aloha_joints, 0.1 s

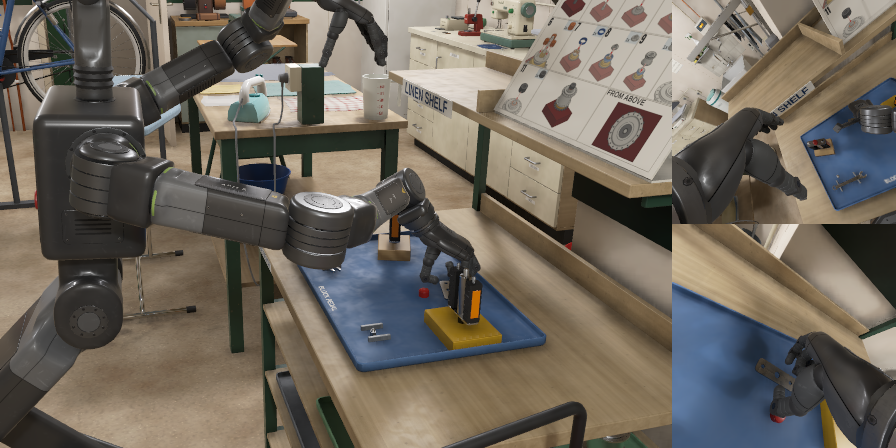R joints 83 27 -87 77 46 -71 72, 641 -150 20, 0 0 -100, 97 -25 0, 22, tips 16 19 109, 17 68 106, 6 44 73, -10 41 65, -21 39 59. L joints 116 15 -59 80 69 -113 57, 498 48 425, 0 0 -100, -100 0 0, 96, tips 15 12 123, 21 -106 124, 4 -106 125, -13 -107 122, -28 -104 102. Torso joints 264. Base. Camera 82 -1329 638, 25 90 -36, 96 -27 1
[2.017, 0.253, -1.028, 1.393, 1.209, -1.975, 0.994, 1.00, 0.015, 0.012, 0.123, 0.021, -0.106, 0.124, 0.004, -0.106, 0.125, -0.013, -0.107, 0.122, -0.028, -0.104, 0.102, 1.441, 0.473, -1.524, 1.337, 0.801, -1.239, 1.254, 0.23, 0.016, 0.019, 0.109, 0.017, 0.068, 0.106, 0.006, 0.044, 0.073, -0.010, 0.041, 0.065, -0.021, 0.039, 0.059, 0.264, 0.000, 0.000, 0.000]

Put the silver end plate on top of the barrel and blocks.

[2.017, 0.253, -1.028, 1.393, 1.209, -1.974, 0.994, 1.00, 0.015, 0.012, 0.123, 0.021, -0.106, 0.124, 0.004, -0.106, 0.125, -0.013, -0.107, 0.122, -0.028, -0.104, 0.102, 1.419, 0.468, -1.529, 1.323, 0.783, -1.219, 1.261, 0.19, 0.016, 0.022, 0.106, 0.017, 0.069, 0.107, 0.006, 0.044, 0.074, -0.010, 0.041, 0.065, -0.021, 0.039, 0.059, 0.264, 0.000, 0.000, 0.000]
